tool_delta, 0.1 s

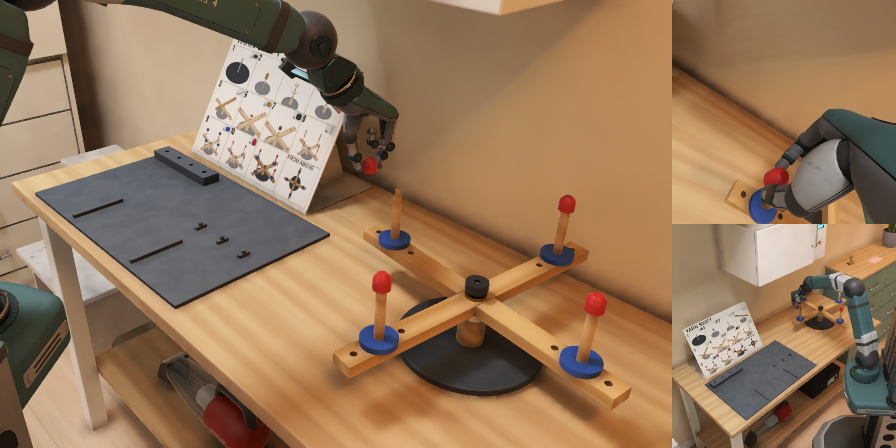R 58 440 974, -1 100 0, 88 1 48, 10, tips 15 29 124, 15 63 125, 6 45 65. Base. Camera 655, 1 49 87, 100 -1 0

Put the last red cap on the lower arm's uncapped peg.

R461515492499500507490t501507499i501493498m500500500 B500500500
